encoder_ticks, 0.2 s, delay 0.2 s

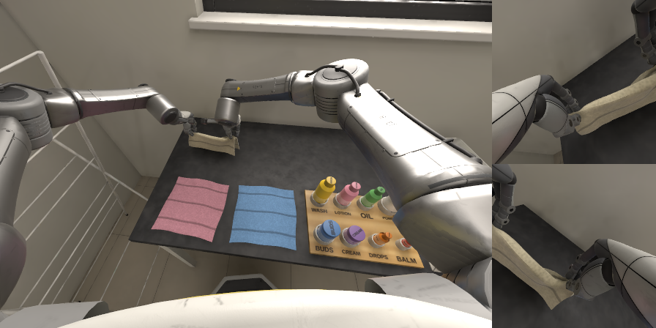R joints 86 21 -95 62 -122 59 -97, 740 22 121, 0 0 -100, 99 -16 0, 1, tips 18 46 133, 26 62 136, 6 63 135, -11 56 132. L joints 77 48 -95 66 -106 33 -140, 770 204 117, 0 0 -100, -99 16 0, 1, tips 19 -50 130, 25 -67 136, 7 -66 135, -11 -60 132. Torso joints 802. Base. Head -4 52. Camera 133 -4 693, 61 -4 -79, -7 -100 0
3029,2283,970,2748,665,2717,950,1,18,46,133,26,62,136,6,63,135,-11,56,132,2928,2589,972,2804,842,2429,455,1,19,-50,130,25,-67,136,7,-66,135,-11,-60,132,802,0,0,2048,2003,2640

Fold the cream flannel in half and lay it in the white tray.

3028,2283,970,2748,665,2717,950,0,22,76,118,22,41,127,6,53,131,-11,57,132,2929,2589,972,2805,840,2430,458,0,21,-70,120,22,-45,127,6,-56,131,-11,-61,132,802,0,0,2048,2003,2640
